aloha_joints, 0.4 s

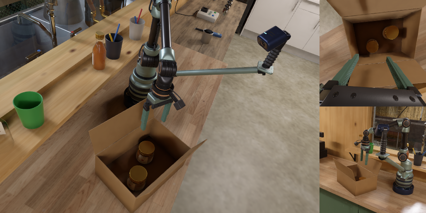R joints -30 -4 117 65 151, 296 170 1137, 3 2 -100, 86 -51 2, 80. Camera 857 298 1762, -71 -16 -69, -39 90 20
[-0.522, -0.072, 2.039, 1.140, 2.628, 1.00]

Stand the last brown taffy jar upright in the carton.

[-0.521, -0.098, 1.969, 1.240, 2.628, 1.00]
